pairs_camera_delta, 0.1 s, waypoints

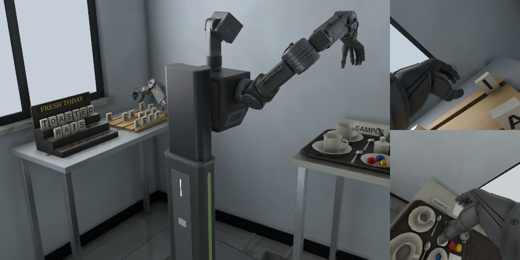R 610 -261 1637, 3 95 32, 70 -24 67, 81, tips 13 -10 103, 18 89 104, 3 90 105, -11 90 102, -24 88 86. L -359 -187 2562, -36 76 54, 73 59 -35, 21, tips 13 -22 104, 20 -57 105, 5 -56 106, -8 -34 55, -18 -33 50. Base. Camera 713, -3 -95 -32

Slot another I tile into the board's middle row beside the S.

R: position x=+0 y=+0 z=-1 | L: position x=+21 y=-1 z=+41 rotation rx=+0.3 ry=+0.4 rz=-0.1 grip=+1 thumb thumb_x=-1 thumb_y=+1 thumb_z=+0 ring ring_x=+0 ring_y=+0 ring_z=+0 little little_x=+0 little_y=+0 little_z=-1 | base forward=+0 left=+0 turn_left=+0.0
